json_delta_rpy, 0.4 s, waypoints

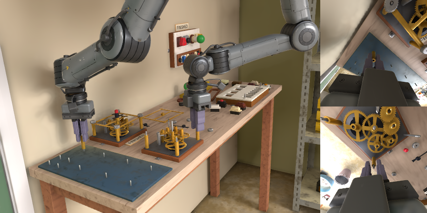R 231 -68 59, 0 0 -100, 87 -50 0, 20. L 541 175 52, 0 0 -100, -87 -50 0, 11. Base. Camera -260 836 455, 55 -78 -30, -82 -56 -6

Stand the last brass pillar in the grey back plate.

{"right": {"position": {"x": 19.6, "y": -13.4, "z": 34.0}, "rotation": {"roll": 0.0, "pitch": -0.1, "yaw": 0.0}, "grip": 0.34}, "left": {"position": {"x": -25.3, "y": -32.0, "z": 54.9}, "rotation": {"roll": -0.1, "pitch": 0.0, "yaw": 0.0}, "grip": 0.00}}
